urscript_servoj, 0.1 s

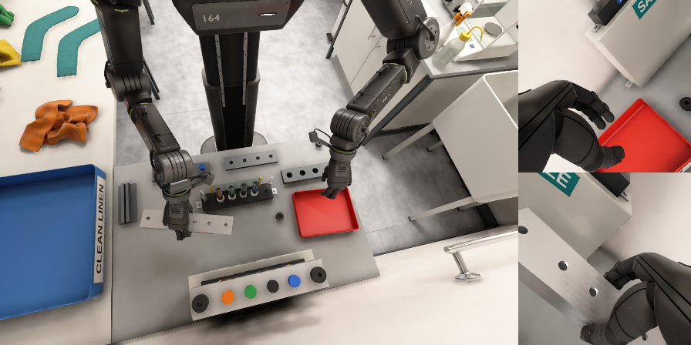R joints -3 19 -18 108 -6 -69 40, 456 -211 153, 0 0 -100, 96 -26 0, 44, tips 13 11 105, 20 68 105, 5 68 105, -9 34 49, -18 33 44. L joints 18 54 -54 118 16 -58 54, 432 196 192, 0 0 -100, -99 17 0, 28, tips 13 -19 104, 20 -59 105, 6 -60 105, -8 -34 55, -18 -32 50. Torso joints 928. Base. Camera 591 -86 829, -34 14 -93, 20 98 8
servoj([-0.0497, 0.3231, -0.3087, 1.8833, -0.1081, -1.2121, 0.6964]) # right
rq_move(114) # right
set_thumb([0.013, 0.011, 0.105]) # right
set_index([0.020, 0.068, 0.105]) # right
set_middle([0.005, 0.068, 0.105]) # right
set_ring([-0.009, 0.034, 0.049]) # right
set_little([-0.018, 0.033, 0.044]) # right
servoj([0.3186, 0.9388, -0.9354, 2.0641, 0.2784, -1.0183, 0.9423]) # left
rq_move(167) # left
set_thumb([0.013, -0.019, 0.104]) # left
set_index([0.020, -0.059, 0.105]) # left
set_middle([0.006, -0.060, 0.105]) # left
set_ring([-0.008, -0.034, 0.055]) # left
set_little([-0.018, -0.032, 0.050]) # left
set_torso([0.928])
set_base([0.000, 0.000, 0.0000])

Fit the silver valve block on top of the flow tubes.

servoj([-0.0579, 0.3647, -0.3517, 1.9901, -0.0334, -1.2493, 0.6081]) # right
rq_move(161) # right
set_thumb([0.015, 0.037, 0.099]) # right
set_index([0.019, 0.054, 0.103]) # right
set_middle([0.005, 0.055, 0.102]) # right
set_ring([-0.009, 0.034, 0.048]) # right
set_little([-0.018, 0.034, 0.043]) # right
servoj([0.3184, 0.9386, -0.9355, 2.0650, 0.2773, -1.0192, 0.9429]) # left
set_thumb([0.013, -0.020, 0.104]) # left
set_little([-0.018, -0.032, 0.049]) # left
set_base([0.000, 0.000, -0.0001])
